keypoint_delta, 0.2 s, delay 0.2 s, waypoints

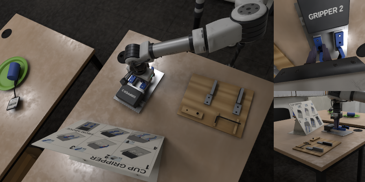R -124 756 366, 0 100 0, -84 0 55, 20. Camera 821, -19 90 38, 98 21 0

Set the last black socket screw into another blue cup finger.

R512480491503500498495500503
